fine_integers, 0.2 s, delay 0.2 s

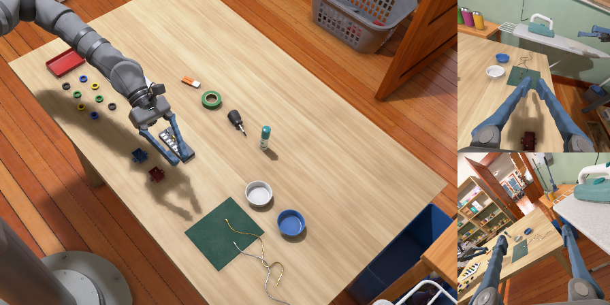R 325 -544 244, 96 18 -19, 9 -91 -41, 124. L 519 -67 161, 13 -92 -36, -98 -18 11, 12. Camera 305 -643 1159, 28 45 -85, 88 -47 4
32461,-54436,24358,-21519,2561,-17006,12400,51938,-6743,16081,16569,-12694,10299,1166

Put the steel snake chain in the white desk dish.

32444,-54443,24357,-21509,2553,-17004,12400,54845,-17967,11963,18196,-13461,9924,1166
